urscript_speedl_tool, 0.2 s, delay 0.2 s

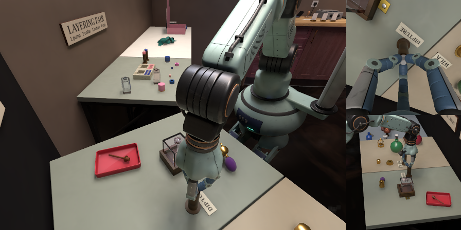R 53 378 226, 0 100 0, 63 0 -78, 8, tips 0 -12 147, 10 6 147, -11 6 147. Base. Camera 473, 0 59 80, 100 0 0

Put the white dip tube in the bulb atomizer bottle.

speedl(in_tool([0.001, 0.000, -0.049, 0.00, 0.00, 0.00]), a=5)
rq_move(255)
set_thumb([0.000, -0.013, 0.007])
set_index([0.017, 0.010, 0.011])
set_middle([-0.015, 0.008, 0.010])
set_base([0.000, 0.000, 0.00])
